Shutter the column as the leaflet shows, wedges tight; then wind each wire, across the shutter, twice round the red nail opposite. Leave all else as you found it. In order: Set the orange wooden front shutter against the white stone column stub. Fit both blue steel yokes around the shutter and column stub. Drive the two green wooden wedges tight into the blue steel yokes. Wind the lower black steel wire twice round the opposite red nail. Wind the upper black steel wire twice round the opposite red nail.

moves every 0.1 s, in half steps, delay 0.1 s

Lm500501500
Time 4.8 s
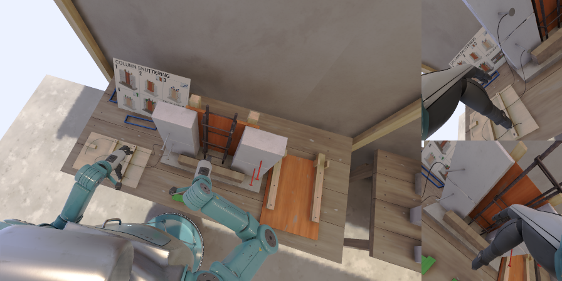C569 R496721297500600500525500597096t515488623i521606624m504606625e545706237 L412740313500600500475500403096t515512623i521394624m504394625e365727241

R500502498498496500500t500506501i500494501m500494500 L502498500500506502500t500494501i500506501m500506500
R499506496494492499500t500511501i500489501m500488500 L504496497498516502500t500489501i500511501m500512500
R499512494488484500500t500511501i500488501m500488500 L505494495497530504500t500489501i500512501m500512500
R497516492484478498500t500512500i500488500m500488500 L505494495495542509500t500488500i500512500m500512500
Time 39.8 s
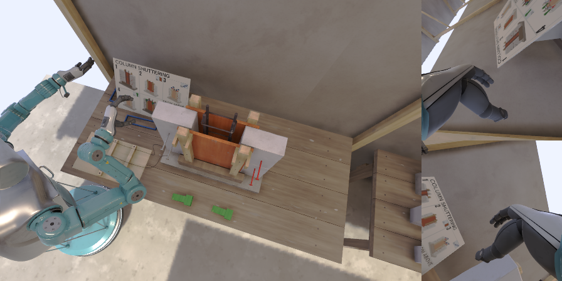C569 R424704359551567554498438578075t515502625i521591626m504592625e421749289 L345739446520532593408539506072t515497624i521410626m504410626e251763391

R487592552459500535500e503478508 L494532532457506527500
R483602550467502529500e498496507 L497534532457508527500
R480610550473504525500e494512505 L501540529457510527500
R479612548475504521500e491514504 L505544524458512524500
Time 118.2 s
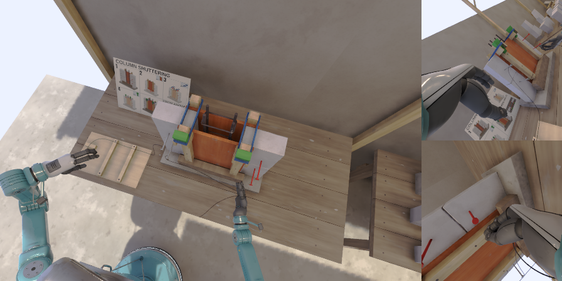C569 R538755292485436575510575566000t514545624i522550626m504551624e545741174 L388711308542582539425556463066t515494625i521413626m504413626e320749272

hold
hold
hold
hold
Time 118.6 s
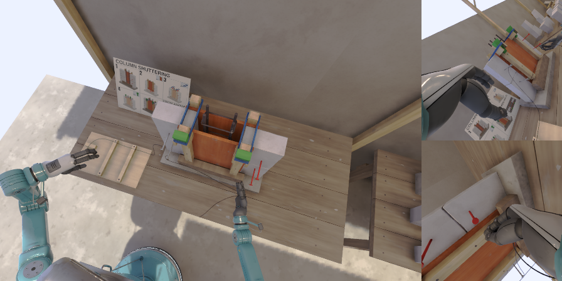C569 R538755292485436575510575566000t514545624i522550626m504551624e546741174 L388711308542582539425556463066t515494625i521413626m504413626e320749272

hold
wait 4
R504506491494512510500
R509514482485526519500
R515522477477532530500
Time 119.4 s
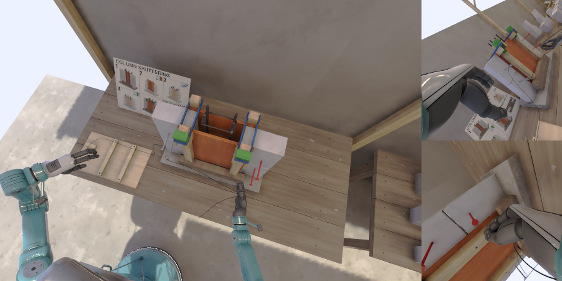C569 R539757291496439579511578561000t514545624i522550626m504551624e546740173 L388711308542582539425556463066t515494625i521413626m504413626e320749272

R519526475473534543500
R526526476469526558500
R534526478471510571500
R537518484479498574500
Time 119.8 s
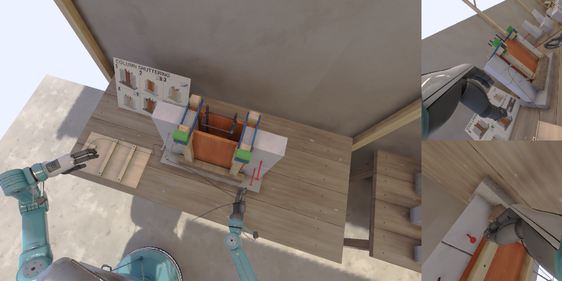C569 R545763287530462587485589543000t514545624i522550626m504551624e546735169 L388711308542582539425556463066t515494625i521413626m504413626e320749272

R535510489489494566500
R532506493491490558500
R530506494496490554500
R528502493502492548500
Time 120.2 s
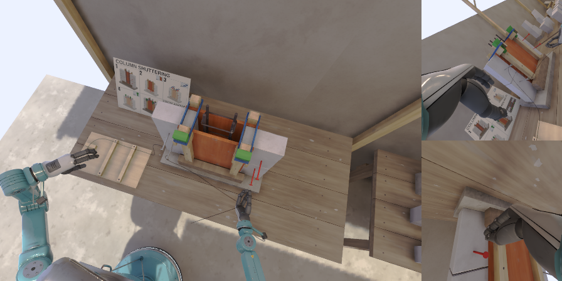C569 R551765286538484591445575536000t514545624i522550626m504551624e547730166 L388711308542582539425556463066t515494625i521413626m504413626e320749272

R525506492505494545500
R525508492504492543500
R521510492503494532500
hold
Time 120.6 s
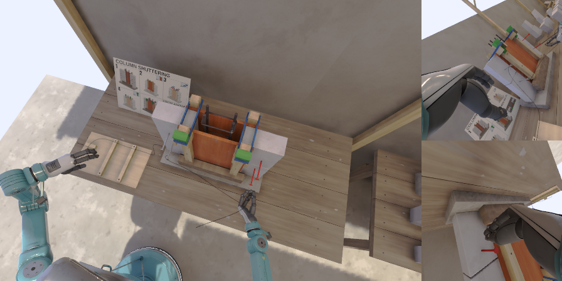C569 R555766284539492592424554536000t514545624i522550626m504551624e547729165 L388711308542582539425556463066t515494625i521413626m504413626e320749272

R502502499499496503500
hold
hold
hold
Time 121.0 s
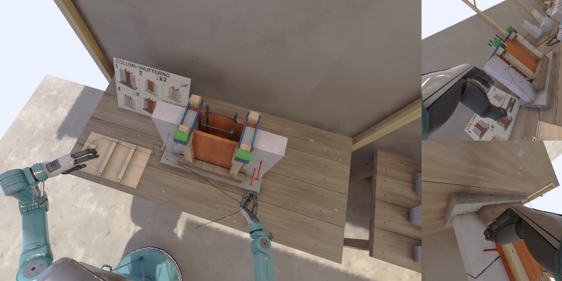C569 R555766284537493592423554535000t514545624i522550626m504551624e547729165 L388711308542582539425556463066t515494625i521413626m504413626e320749272

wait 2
R511504499503502532500
R520508499505504563500
R524508499502504575500
R525508501499502577500
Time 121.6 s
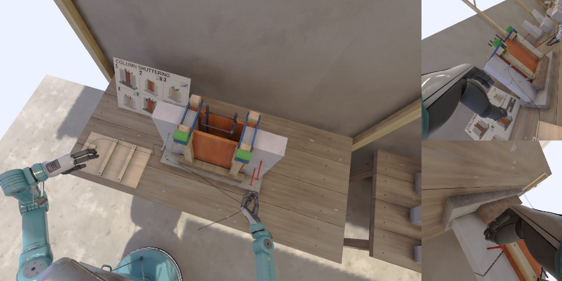C569 R558768284540502592412529538000t514545624i522550626m504552624e547730167 L388711308542582539425556463066t515494625i521413626m504413626e320749272

R525506501499498577500
R525506501501496578500
R524506499503498577500
R524506499505502576500
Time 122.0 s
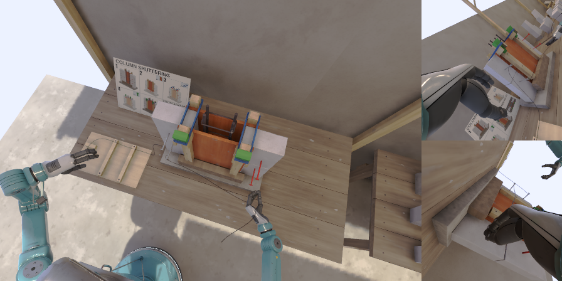C569 R561770285532523592410478537000t514545624i522550626m504552624e547733172 L388711308542582539425556463066t515494625i521413626m504413626e320749272

R526504498505510576500
R525504496501514576500
R514502502496518576500e501500506
R510500506493520569500e501496497
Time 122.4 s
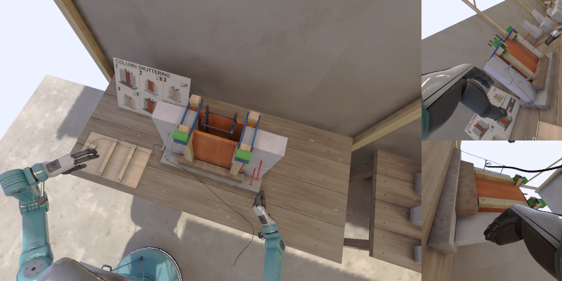C569 R566771284523537590438434543000t514545624i522550626m504552624e547735174 L388711308542582539425556463066t515494625i521413626m504413626e320749272

R505500506494512541500e500498496
R501504502498504514500t502507497i499494497m501500500
Rt502501499i499498499m500501501
R500500500500500500500t501501499
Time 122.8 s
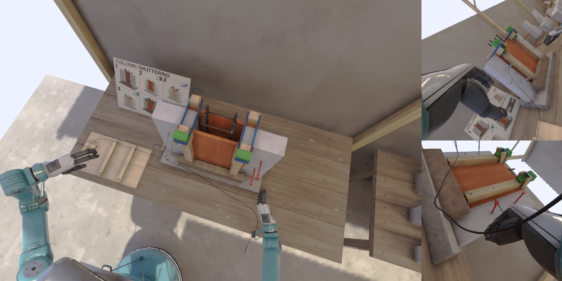C569 R567772285519545587461422549000t514544624i522551625m504552624e547735174 L388711308542582539425556463066t515494625i521413626m504413626e320749272

R500500500i500497499
Ri500497499
hold
hold
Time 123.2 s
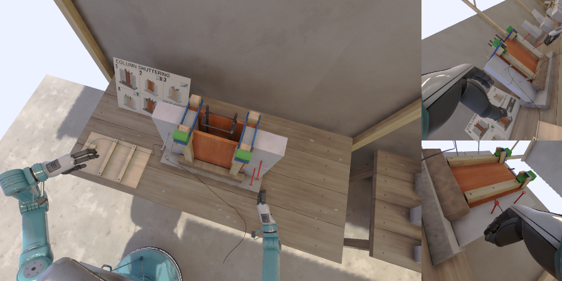C569 R567771285519546587461422549000t514543624i522551626m504553625e547735174 L388711308542582539425556463066t515494625i521413626m504413626e320749272

hold
R488488477502518508500t501502499i500498499
R476478454502536517500t501497500i500503500m500504500
R466478439499542521500t501489500i501512501m500510500
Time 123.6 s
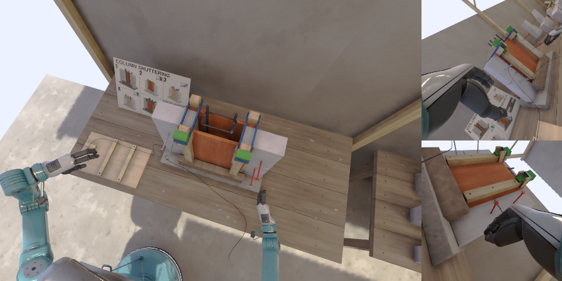C569 R566770282525546586468420552000t514543624i522551625m504553625e546732166 L388711308542582539425555463066t515494625i521413626m504413626e320749272

R464484438497540524500t501484500i500513500m500513500
R460494435496538527500i499512500m500510501
R457502430494536528500t500492501
R454510427492534529500
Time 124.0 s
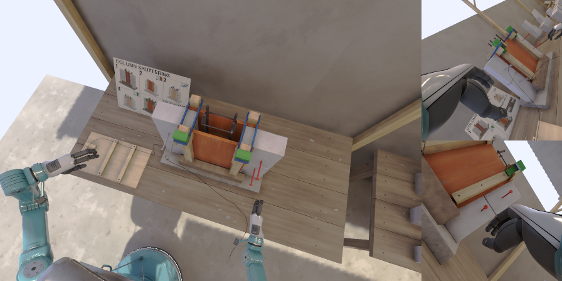C569 R558767268539553575499419558022t515528624i522565626m504565625e544725154 L388711308542582539425556463066t515494625i521413626m504413626e320749272

R453518430491530527500t500500501
R452526432492524524500
R454534436493518522500
R465530453495512516500
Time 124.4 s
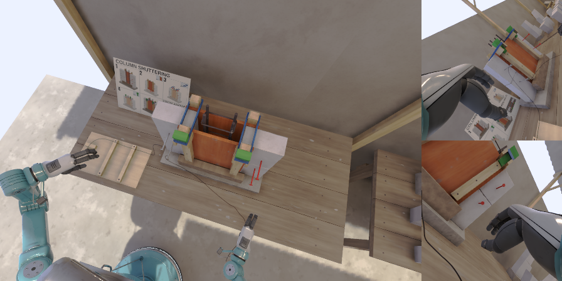C569 R548772253542565563526424560024t515527625i521567626m504566626e542721149 L388711308542582539425556463066t515494625i521413626m504413626e320749272

R482516478497506508500
hold
hold
hold
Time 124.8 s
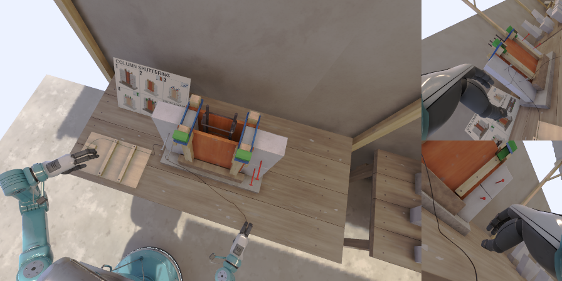C569 R544775248541568560533427560024t515527625i521567626m504566626e542721149 L388711308542582539425556463066t515494625i521413626m504413626e320749272

hold
hold
R501500502
hold
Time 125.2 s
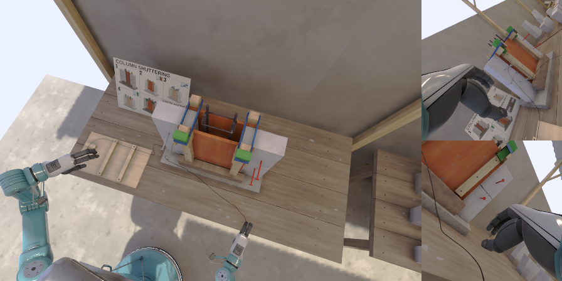C569 R545775248541568561532427560024t515527625i521567626m504566626e542721149 L388711308542582539425556463066t515494625i521413626m504413626e320749272

hold
hold
hold
hold
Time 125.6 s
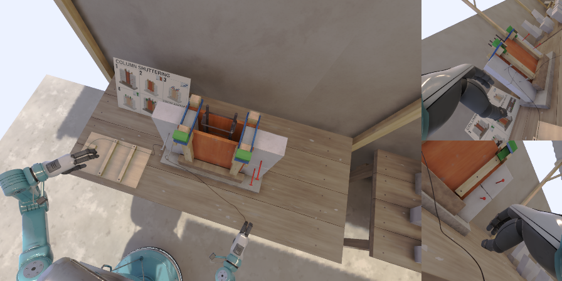C569 R545775248541568561532427560024t515527625i521567626m504566626e542721149 L388711308542582539425556463066t515494625i521413626m504413626e320749272

hold
hold
hold
R483514515494520496500t500503500i500497500m500498500
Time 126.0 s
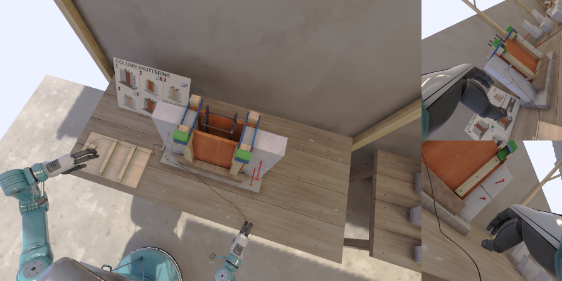C569 R545775248541568561532427560024t515527625i521567626m504566626e542721149 L388711308542582539425556463066t515494625i521413626m504413626e320749272

R470530529488538495500t500504499i500497499
R473548534484542495500t501509498i500494499m500497499
R489554531486540494500t500502500i500498500m500499500
R506554526491532496500t501506499i500496499m500498499
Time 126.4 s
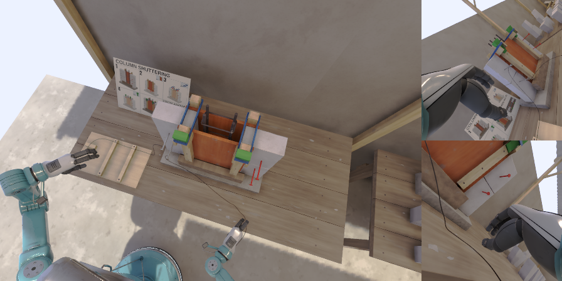C569 R541782253556571543544430557015t515533624i521562625m504564625e546738169 L388711308542582539425555463066t515494625i521413626m504413626e320749272

R520552521495524496500t500498501i500501500m500499500
R526542516496516497500
R526534511
R523524511
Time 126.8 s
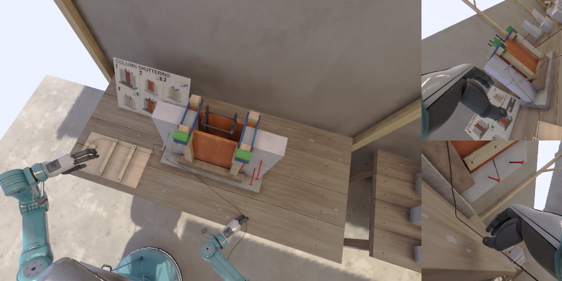C569 R545792257564571531551431552015t515533624i521562625m504563625e544746177 L388711308542582539425555463066t515494625i521413626m504413626e320749272

R518518509t500499500
R510510506
hold
hold
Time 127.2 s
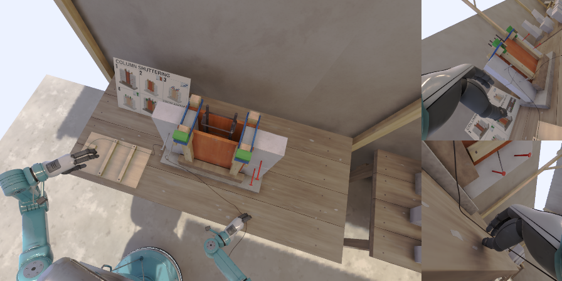C569 R548796258563571531551431552016t515532624i521563625m504563625e544746178 L388711308542582539425556463066t515494625i521413626m504413626e320749272

hold
R498496501t500505500i500497500m500495500
R496494500
Rt500505500i500496500m500495500
Rt500505500i500496500m500495500
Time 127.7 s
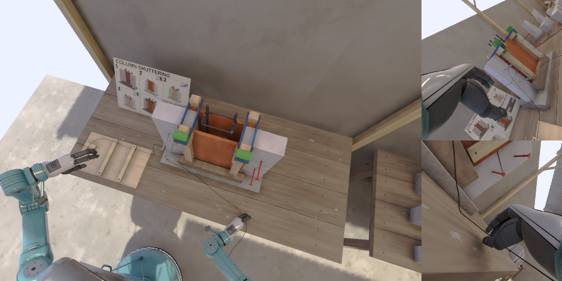C569 R548795258563571531551431552008t515536624i521560625m504558625e544746178 L388711308542582539425556463066t515494625i521413626m504413626e320749272

Rt500504500i500496500m500495500
Rt500504500i500496500m500495500
Rt500505500i500496500m500495500
Rt500505500i500496500m500495500
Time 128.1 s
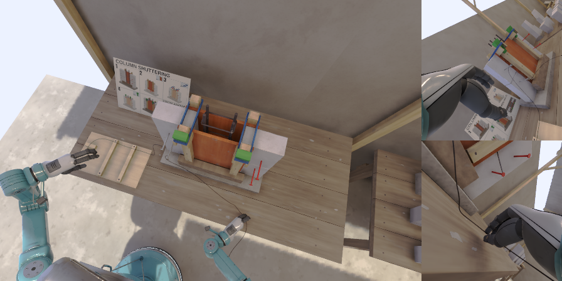C569 R548795258563571531551431552000t515540625i521555625m504552625e544746178 L388711308542582539425556463066t515494625i521413626m504413626e320749272

Rt500506500i500495500m500495500
R503496501502498499500i500495500m500496500
R507476505506494495500t500506499i500494499
R512454510513490491500t500505499m501497499
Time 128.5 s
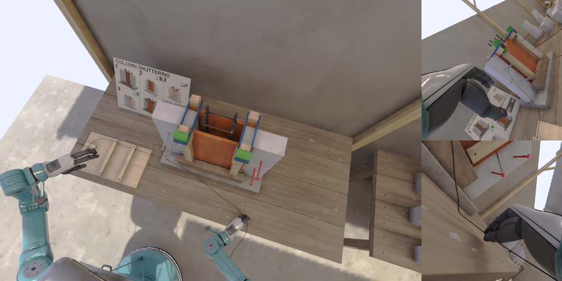C569 R549793259564569534549430551000t515542626i522553626m504549626e544745177 L388711308542582539425556463066t515494625i521413626m504413626e320749272

R516442514515486490500t501513496i499490497m501495498
R517442516514486488500t501520492i498486494m501493496
R520444517514486488500t502526490i497483493m501492496
R520444517513486491500t503524490
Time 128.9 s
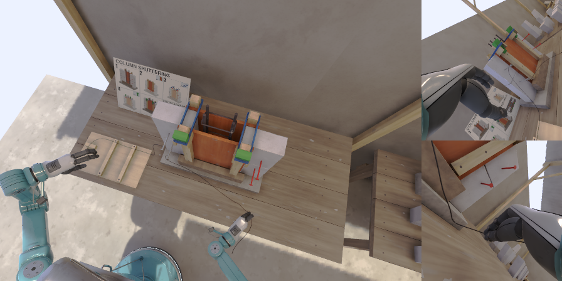C569 R552781263565560547538421548000t515546625i523550626m505546625e546740172 L388711308542582539425556463066t515494625i521413626m504413626e320749272

R523444518514486493500m500493496
R523448518512488494500
R514468511506492495500i494490495
R505488504
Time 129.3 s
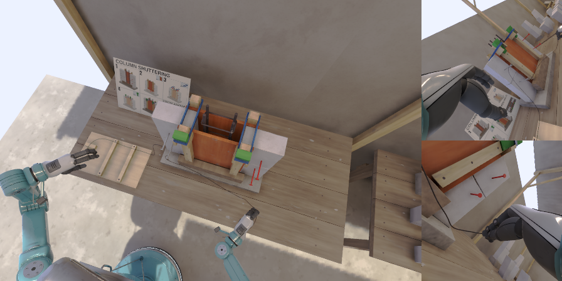C569 R556770266563553557531416544000t514548624i525545624m504544624e546735167 L388711308542582539425556463066t515494625i521413626m504413626e320749272

hold
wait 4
R499502498
hold
hold
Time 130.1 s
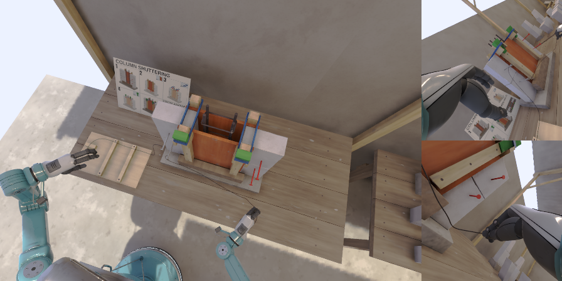C569 R556770266563552557530416544000t514548624i525545624m503544624e546735167 L388711308542582539425556463066t515494625i521413626m504413626e320749272

hold
R513468504505494497500
R525436510510488493500
R530422514512484492500
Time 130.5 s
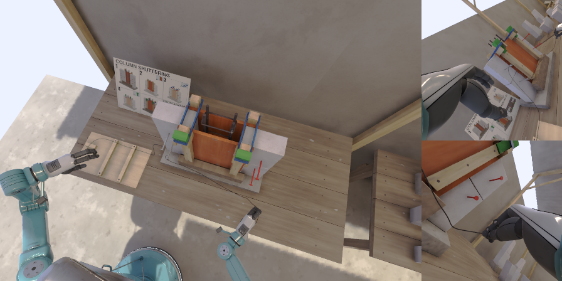C569 R559764267562549561527413542000t514548624i525545624m503544624e546732164 L388711308542582539425556463066t515494625i521413626m504413626e320749272

R531426516512484492500
R532426519512484489500
R533426521514484488500
R534426523514484488500
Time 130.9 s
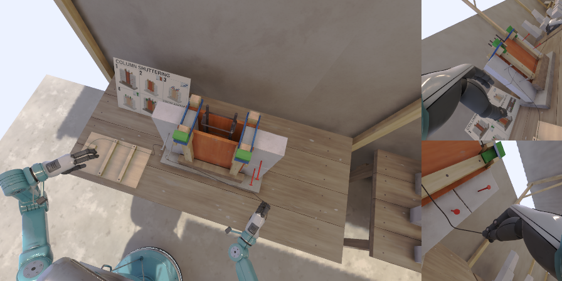C569 R564748272556539573516408537000t514548624i525545624m503544624e546728160 L388711308542582539425556463066t515494625i521413626m504413626e320749272

R534432523513484491500
R525458514508490494500
R515484503
hold
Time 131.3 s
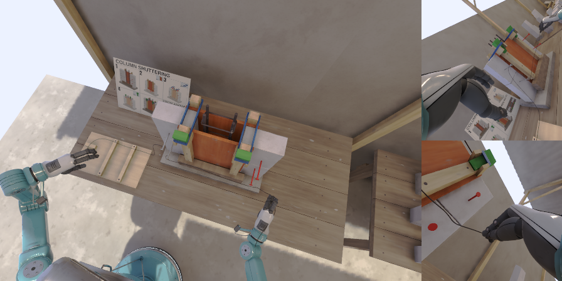C569 R568738276551532580508406533000t514548624i525545624m503544624e546727160 L388711308542582539425556463066t515494625i521413626m504413626e320749272

hold
hold
R516500519502492495500
R527500540501484493500
R530504550499480494500
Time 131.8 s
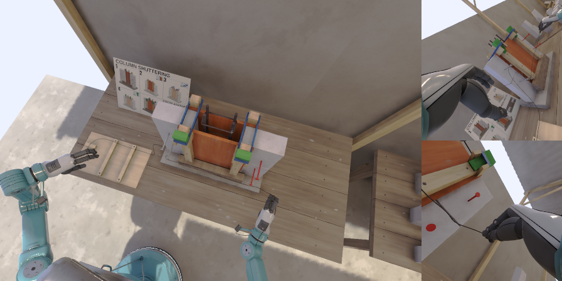C569 R569738279548531582505406533000t514548624i525545624m503544624e546728162 L388711308542582539425556463066t515494625i521413626m504413626e320749272

R529506548498480496500
R529516544497480499500e504514543
R526530538498482501500
R523542527500486504500
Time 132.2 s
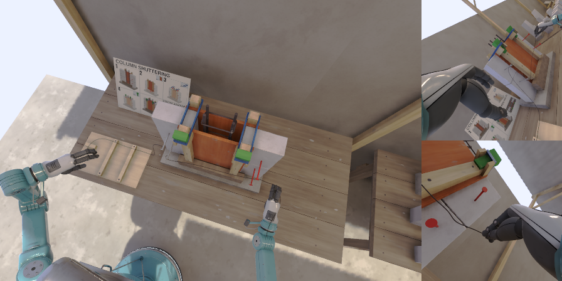C569 R573740289535532588498406534000t514548624i525545624m503544624e547732171 L388711308542582539425556463066t515494625i521413626m504413626e320749272

R521552514501488511500
R516556505505490518500
R513558503507494523500
R507560501509498531500
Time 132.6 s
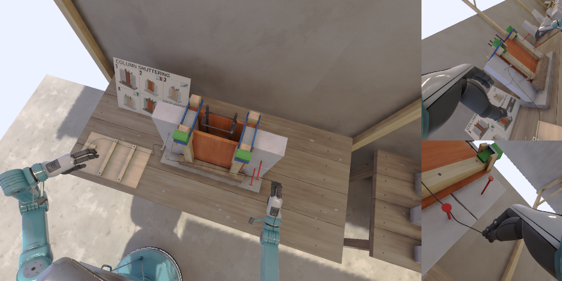C569 R576750292524532592504406532000t514548624i525546624m503544624e546736176 L388711308542582539425556463066t515494625i521413626m504413626e320749272

R497564499510502537500
R488562499511506539500
R482554500509508536500
R485532501506506521500
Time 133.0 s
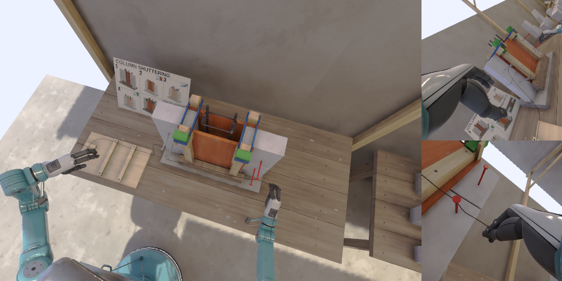C569 R575762292517531594529408525000t514550623i525545624m503544624e545742179 L388711308542582539425555463066t515494625i521413626m504413626e320749272

R492514502502502508500
Rt503518492
hold
R500500500500500500500
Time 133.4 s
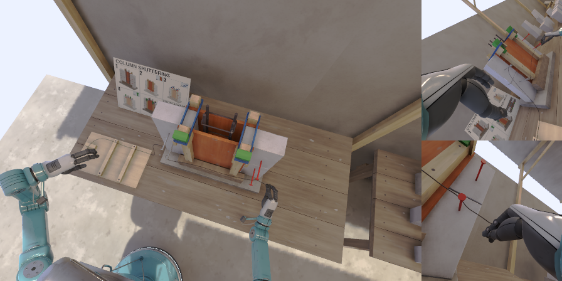C569 R573765292517530594536409523000t514550623i525545624m503544624e545743180 L388711308542582539425556463066t515494625i521413626m504413626e320749272

hold
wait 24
R481506489498506501500
R466512477494512501500t503516493i495492496m501496498
R461510468491514500500t502508496i496496498m501501499
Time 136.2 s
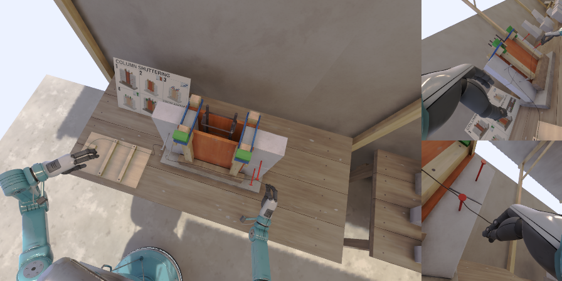C569 R571766291519531593537410523000t514551623i525545624m503544624e545742177 L388711308542582539425555463066t515494625i521413626m504413626e320749272

R464498465491514500500t501492500i497508501m500512502
R470486464488512499500t502484501i498512500m500512500
R477472464485508497500t501478502i499516501m499517502
R485462476482504496500t501478504m500515502
